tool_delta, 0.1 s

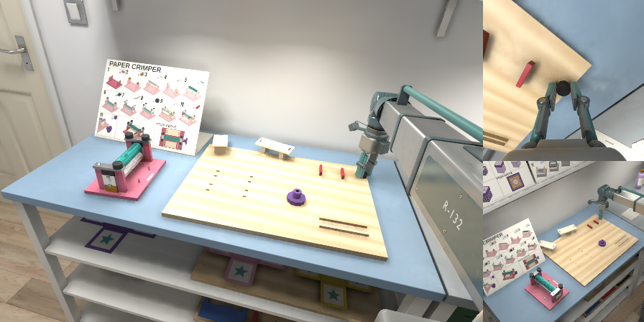R 424 495 783, 0 100 0, 90 0 43, 25. Base. Camera 529, 3 52 85, 100 -5 0

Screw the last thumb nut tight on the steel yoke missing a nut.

R501498484500500499475 B500500500
